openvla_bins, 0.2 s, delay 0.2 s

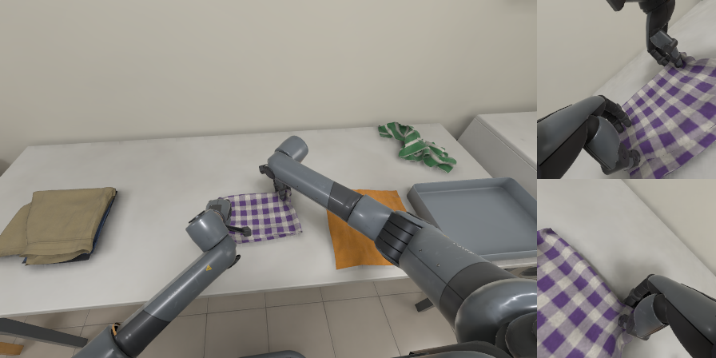R 46 57 828, 9 90 43, -20 -41 89, 0, tips 18 41 122, 24 57 125, 6 58 124, -13 51 121. L -135 136 740, -2 58 82, 8 82 -57, 41, tips 17 -18 123, 26 -76 124, 6 -76 124, -15 -76 121. Base. Head -7 49. Camera 1488, 0 -66 -75

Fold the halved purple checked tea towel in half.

128 128 128 128 128 128 0 128 128 128 128 128 128 128 128 128 128 128 128 128 130 127 129 128 128 134 128 130 128 128 126 128 128 126 128 128 126 128 128 128 128 128 128
